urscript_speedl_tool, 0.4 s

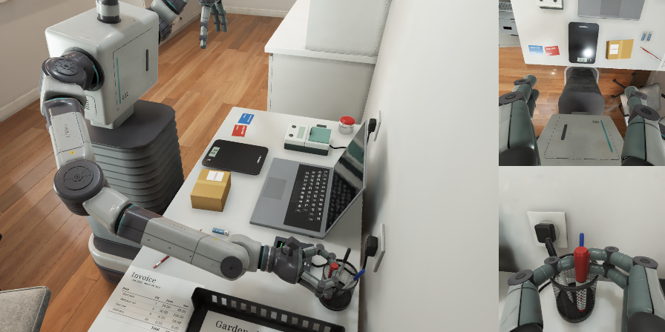R 203 666 431, 98 8 -17, -16 -6 -98, 13, tips 0 -16 128, 12 14 129, -12 13 130. L -107 330 1011, 0 100 0, -28 0 -96, 126, tips 0 75 145, 12 -74 147, -12 -74 147. Camera 1545, 0 64 77, 100 0 0

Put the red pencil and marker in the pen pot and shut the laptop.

speedl(in_tool([-0.008, 0.000, 0.000, 0.00, 0.00, 0.00]), a=5) # right
rq_move(223) # right
set_thumb([0.000, -0.018, 0.007]) # right
set_index([0.000, 0.019, 0.007]) # right
set_middle([0.000, 0.016, 0.008]) # right
speedl(in_tool([0.000, 0.000, 0.000, 0.00, 0.00, 0.00]), a=5) # left
rq_move(0) # left
set_thumb([0.000, 0.000, 0.000]) # left
set_index([0.000, 0.000, 0.000]) # left
set_middle([0.000, 0.000, 0.000]) # left
